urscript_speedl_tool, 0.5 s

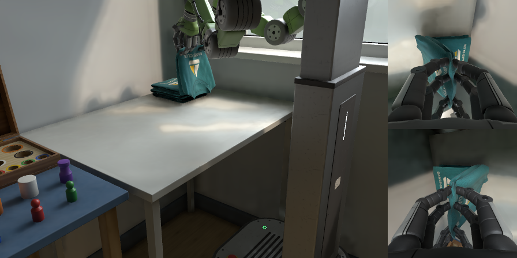R 28 226 1624, -41 89 18, 70 44 -57, 1, tips 20 -5 146, 18 12 147, -18 8 148, -18 -9 148. L -55 224 1525, -26 89 37, -69 -44 57, 1, tips 16 5 146, 18 -12 146, -18 -8 147, -18 9 148. Base. Camera 455, -1 36 93, 100 3 0

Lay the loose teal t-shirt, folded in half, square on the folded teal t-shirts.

speedl(in_tool([0.005, -0.020, 0.035, -0.01, 0.00, 0.00]), a=5) # right
rq_move(255) # right
set_thumb([0.000, 0.000, 0.000]) # right
set_index([0.000, 0.000, 0.000]) # right
set_middle([0.000, 0.000, 0.000]) # right
set_ring([0.000, 0.000, 0.000]) # right
speedl(in_tool([0.003, 0.019, 0.036, 0.02, -0.01, 0.00]), a=5) # left
rq_move(255) # left
set_thumb([0.000, 0.000, 0.000]) # left
set_index([0.000, 0.000, 0.000]) # left
set_middle([0.000, 0.000, 0.000]) # left
set_ring([0.000, 0.000, 0.000]) # left
set_base([0.000, 0.000, 0.000])
